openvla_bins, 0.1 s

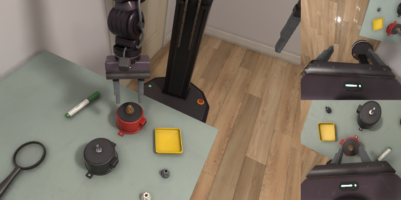R -60 -6 606, -3 83 56, -100 3 -9, 50. L 307 -88 401, -5 64 77, -93 -30 19, 110. Camera 1384, 5 -64 -77

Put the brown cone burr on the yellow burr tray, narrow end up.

128 133 134 128 128 128 117 128 128 128 128 128 128 255
